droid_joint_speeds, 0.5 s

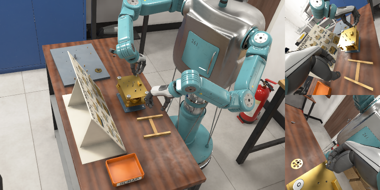R joints 97 18 -103 71 124 -106 -134, 434 -137 984, -5 1 -100, -99 -11 5, 10, tips 15 33 125, 24 59 125, 6 58 125. L joints 65 25 -38 84 71 -87 -26, 559 123 1031, -1 0 -100, -42 91 0, 33, tips 16 -23 124, 21 -71 126, 4 -71 126. Torso joints 329. Base. Camera 1267 646 1892, -55 -48 -68, -73 67 12

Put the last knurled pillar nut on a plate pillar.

[-0.02, -0.01, 0.00, -0.03, -0.01, -0.01, -0.01, 1.00, 0.000, 0.000, 0.000, 0.000, 0.000, 0.000, 0.000, 0.000, 0.000, 0.00, 0.00, 0.00, 0.00, 0.00, 0.00, 0.00, 0.65, 0.000, 0.000, 0.000, 0.000, 0.000, 0.000, 0.000, 0.000, 0.000, 0.000, 0.000, 0.000, 0.000]
